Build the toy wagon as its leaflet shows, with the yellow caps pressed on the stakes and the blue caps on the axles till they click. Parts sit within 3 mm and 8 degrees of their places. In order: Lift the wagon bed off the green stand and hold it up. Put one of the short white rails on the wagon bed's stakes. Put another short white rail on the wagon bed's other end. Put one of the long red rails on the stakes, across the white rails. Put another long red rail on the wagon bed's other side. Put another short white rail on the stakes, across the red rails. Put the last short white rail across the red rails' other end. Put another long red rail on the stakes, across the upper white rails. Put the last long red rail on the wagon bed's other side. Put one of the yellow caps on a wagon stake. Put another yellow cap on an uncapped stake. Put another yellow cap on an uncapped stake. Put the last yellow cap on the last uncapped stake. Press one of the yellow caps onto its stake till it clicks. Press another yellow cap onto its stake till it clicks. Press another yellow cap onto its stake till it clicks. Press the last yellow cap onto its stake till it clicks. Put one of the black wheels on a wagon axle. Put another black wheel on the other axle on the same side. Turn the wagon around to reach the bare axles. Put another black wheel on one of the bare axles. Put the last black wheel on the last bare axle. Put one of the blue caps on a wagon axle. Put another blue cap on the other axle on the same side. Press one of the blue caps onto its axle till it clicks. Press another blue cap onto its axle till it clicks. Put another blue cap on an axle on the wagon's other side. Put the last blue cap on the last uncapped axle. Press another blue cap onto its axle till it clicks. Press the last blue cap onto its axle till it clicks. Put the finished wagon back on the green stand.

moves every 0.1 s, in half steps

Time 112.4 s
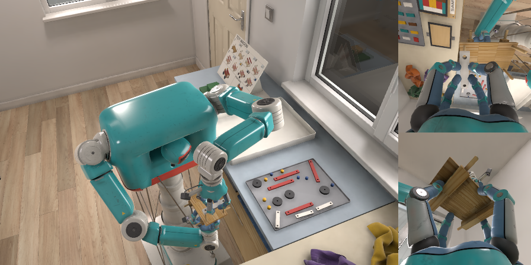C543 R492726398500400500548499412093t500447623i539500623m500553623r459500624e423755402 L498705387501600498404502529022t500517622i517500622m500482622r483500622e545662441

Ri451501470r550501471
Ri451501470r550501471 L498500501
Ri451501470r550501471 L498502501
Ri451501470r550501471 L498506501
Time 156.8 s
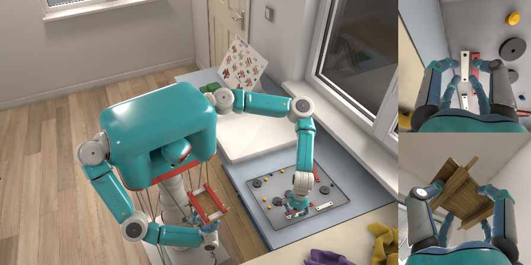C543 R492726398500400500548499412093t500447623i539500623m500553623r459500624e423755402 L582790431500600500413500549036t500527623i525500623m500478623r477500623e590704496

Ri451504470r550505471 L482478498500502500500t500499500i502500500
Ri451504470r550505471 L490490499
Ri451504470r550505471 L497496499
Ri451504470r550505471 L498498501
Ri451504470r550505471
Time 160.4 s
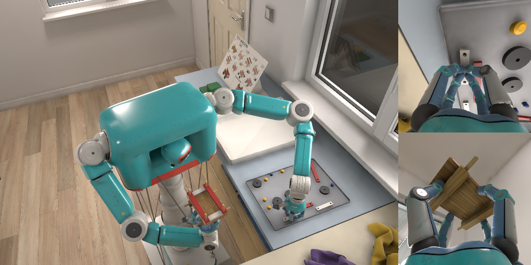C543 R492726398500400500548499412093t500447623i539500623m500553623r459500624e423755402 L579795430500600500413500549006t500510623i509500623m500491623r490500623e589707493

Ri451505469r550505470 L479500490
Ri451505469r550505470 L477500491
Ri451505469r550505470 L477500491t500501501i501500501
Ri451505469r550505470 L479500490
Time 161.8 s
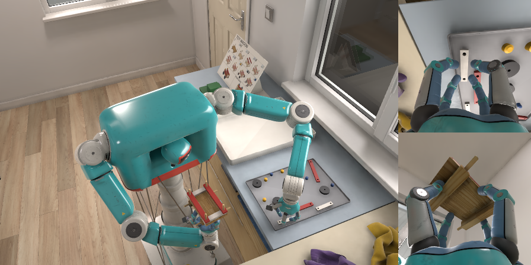C543 R492725398500400500548499412093t500447623i539500623m500553623r459500624e423755402 L571790426500600500413500550034t500526623i525500623m500478623r479500623e588706490

Ri451505469r550505470 L481484496
Ri451505469r550505470
Ri451505469r550505470
Ri451505469r550505470 L498496501
Ri451505469r550505470 L498498501
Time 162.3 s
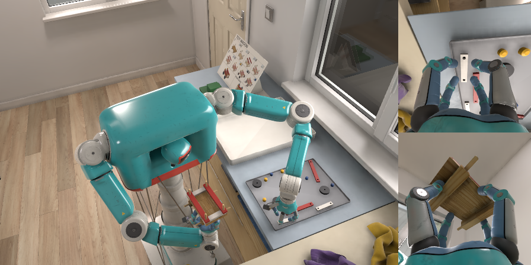C543 R492726398500400500548499412093t500447623i539500623m500553623r459500624e423755402 L569789426500600500413500550037t500526623i526500623m500475623r475500623e588705489

Ri451505469r550505470 L498510501
Ri451505469r550505470 L501526502
Ri451505469r550505470 L501530502500502500500
Ri451505469r550505470 L499524503
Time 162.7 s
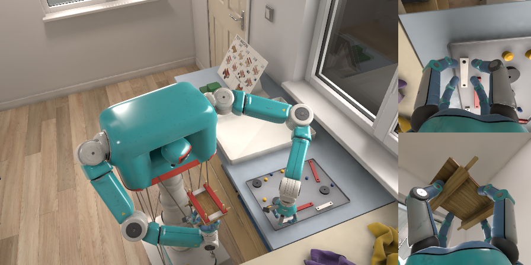C543 R492726398500400500548500412093t500447623i539500623m500553623r459500624e423755402 L569794426500600500414500550037t500526623i526500623m500475623r475500623e588708488

Ri451505469r550505470 L498520501
Ri451505469r550505470 L498518501
Ri451505469r550505470 L498512501
Ri451505469r550505470
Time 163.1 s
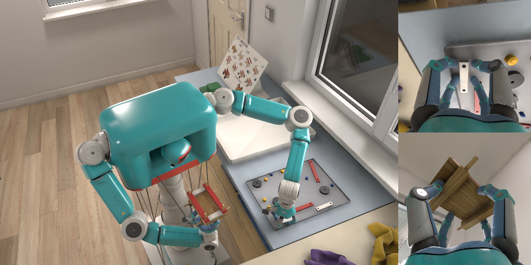C543 R492725399500400500548499412093t500447623i539500623m500553623r459500624e423755402 L569797426500600500414500550035t500525623i525500623m500477622r475500623e587710488

Ri451505469r550505470 Lm500497501
Ri451505469r550505470 Lm500496502
Ri451505469r550505470 Lt500498500i498500500m500499502r502500500
Ri451505469r550505470 Lt500495500i496500500m500502501r505500500
Ri451505469r550505470 Lm500503501
Ri451505469r550505470 Lt500495500i496500500m500504500r505500500
Ri451505469r550505470 Lt500495500i496500500m500505500r505500500
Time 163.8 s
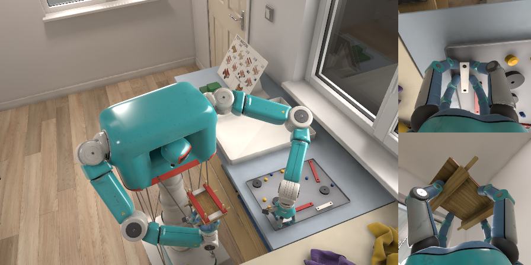C543 R492725398500400500548499412093t500447623i539500623m500553623r459500624e423755402 L569797426500600500414500550027t500520623i521500623m500480623r480500623e587710488

Ri451505469r550505470 L501502502t500495500i496500500m500505500r505500500
Ri451505469r550505470 Lt500495500i496500500m500499500r499500500
Ri451505469r550505470 Lt500498499i497500498m500504498r504500498
Ri451505469r550505470 Lt500495497i492500496m500509496r509500496
Ri451505469r550505470 Lt500492496i487500494m500515493r514500494
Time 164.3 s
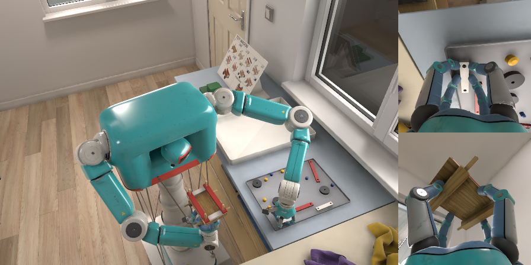C543 R492726398500400500548499412093t500447623i539500623m500553623r459500624e423755402 L569797426500600500414500550022t500518623i519500622m500482623r482500623e587710488

Ri451505469r550505470 Lt500492496
Ri451505469r550505470
Ri451505469r550505470 Li489500495
Ri451505469r550505470
Ri451505469r550505470
Ri451505469r550505470 L501498502
Ri451505469r550505470 L501478502
Ri451505469r550505470 L498450501
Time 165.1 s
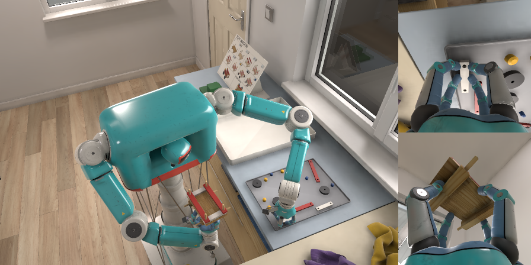C543 R492726398500400500548500412093t500447623i539500623m500553623r459500624e423755402 L569796426500600500414500550021t500517622i518500622m500483622r482500622e587710488

Ri451505469r550505470 L492414498
Ri451505469r550505470 L482388495500498500500
Ri451505469r550505470 L470376491500496500500
Ri451505469r550505470 L461376488500496500500
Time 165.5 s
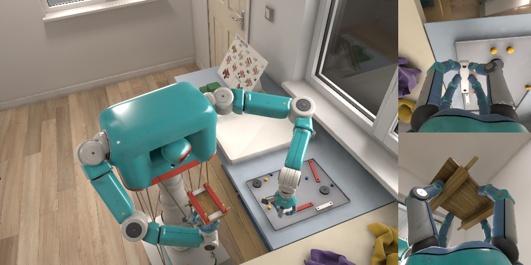C543 R492726398500400500548499412093t500447623i539500623m500553623r459500624e423755402 L565774424500600500413500549021t500517622i518500622m500483622r482500622e589699490

Ri451505469r550505470e498500501 L454376485500494500500e496442483
Ri451505469r550505470 L451378484500494500500e493442478
Ri451505469r550505470 L448380484500494500500
Ri451505469r550505470 L446382483500494500500
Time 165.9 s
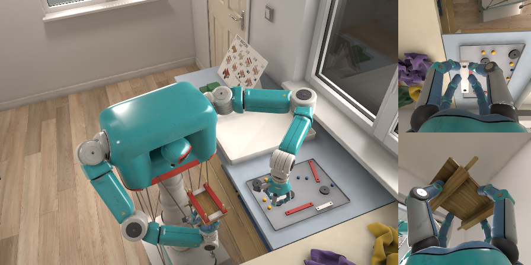C543 R492725398500400500548499412093t500447623i539500623m500553623r459500624e423755402 L555748421501600499411501545021t500517622i518500622m500483622r482500622e588687486

Ri451505469r550505470 L443382480500494500500
Ri451505469r550505470 L441382479500494500500
Ri451505469r550505470 L436386480500494500500
Ri451505469r550505470 L432388478500492500500e465442451
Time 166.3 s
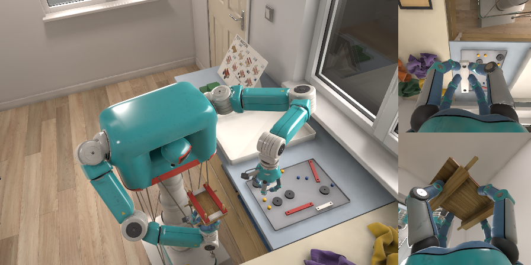C543 R492726398500400500548499412093t500447623i539500623m500553623r459500624e423755402 L543723417501600499409501541021t500517622i518500622m500483622r482500622e583676477

Ri451505469r550505470 L427392474500492500500
Ri451505469r550505470 L423400472500492500500
Ri451505469r550505470 L413424459500492500500
Ri451505469r550505470 L402448443500492500500
